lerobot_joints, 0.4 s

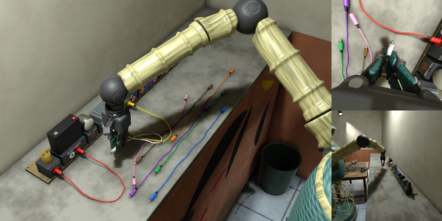R joints 125 30 52 97 -61 -70 -27, 776 -119 1089, 0 1 -100, 98 -20 0, 10. Torso joints 669. Base. Camera 290 648 2053, 28 -68 -67, -92 -38 0
{"j1.pos": 125.0, "j2.pos": 30.2, "j3.pos": 51.9, "j4.pos": 96.9, "j5.pos": -60.8, "j6.pos": -69.9, "j7.pos": -27.1, "grip.pos": 9, "t1.pos": 669.1, "forward.pos": 0.0, "left.pos": 0.0, "turn_left.pos": 0.0}

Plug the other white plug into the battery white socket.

{"j1.pos": 127.3, "j2.pos": 23.5, "j3.pos": 48.0, "j4.pos": 92.7, "j5.pos": -54.8, "j6.pos": -66.1, "j7.pos": 7.8, "grip.pos": 0, "t1.pos": 668.5, "forward.pos": 0.0, "left.pos": 0.0, "turn_left.pos": 0.0}
